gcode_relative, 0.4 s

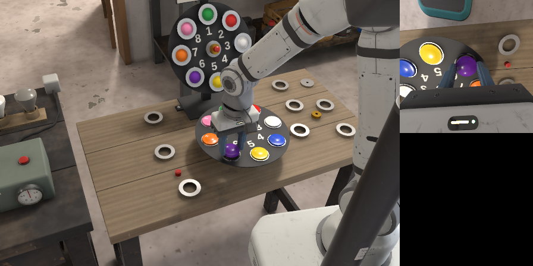R 357 213 104, 0 0 -100, -23 97 0, 43. Camera -356 446 847, 72 -15 -68, -18 -98 2

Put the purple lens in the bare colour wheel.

G91 G1 X0.7 Y-0.8 Z-2.5 A0.0 B0.0 C0.0 S39.1
